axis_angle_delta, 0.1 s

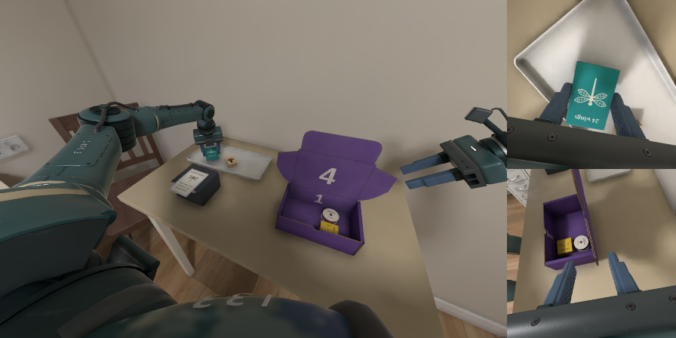R 553 -145 195, -8 70 -71, 99 10 0, 46. L 573 514 41, 14 15 -98, 71 -70 0, 54. Base. Camera 104 41 468, 68 37 -64, 48 -88 0

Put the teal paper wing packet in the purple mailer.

right position: 0.0 0.0 0.0
left position: -0.1 -0.3 4.4; rotation: 0.00 0.00 -1.00 1.0; gripper: 5.1
